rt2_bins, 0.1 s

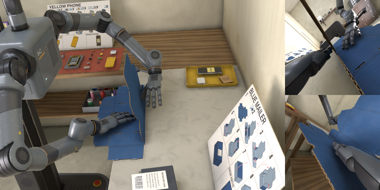R 350 -21 756, 23 31 -92, 70 61 38, 28, tips 58 103 74, 33 142 97, 6 152 101, -22 144 97. L 522 111 815, 7 -31 -95, 0 95 -32, 28, tips 58 -103 74, 33 -142 96, 6 -153 102, -22 -144 97. Base. Camera 660 -1117 1686, -13 82 -55, 99 9 -10

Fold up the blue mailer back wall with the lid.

0 128 128 128 128 128 128 185 128 128 128 128 128 128 128 128 128 128 128 128 122 128 123 131 116 125 174 128 128 128 128 128 128 128 128 128 128 128 128 128 128 128
